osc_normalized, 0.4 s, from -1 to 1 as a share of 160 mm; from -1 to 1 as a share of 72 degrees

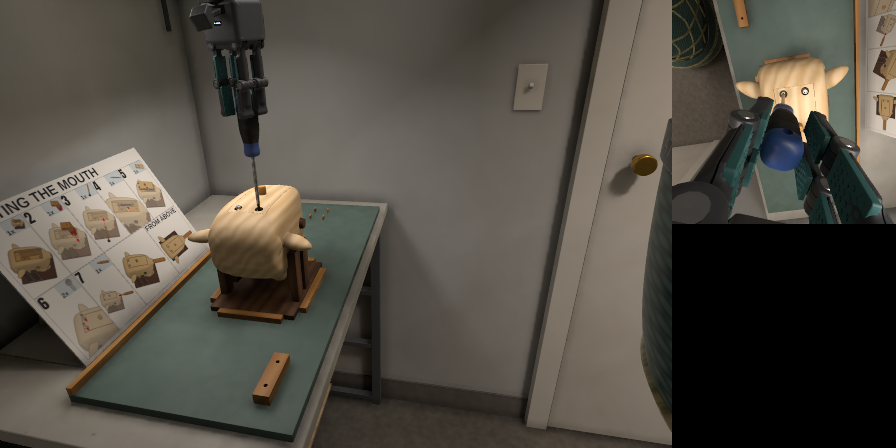R 713 -251 1220, 0 0 -100, 96 -27 0, 31. Base. Camera 293 341 1329, 37 -83 -42, -92 -39 -4

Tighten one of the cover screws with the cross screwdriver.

[0.018, -0.021, -0.001, -0.002, -0.002, -0.662, 1.00, 0.000, 0.000, 0.000]
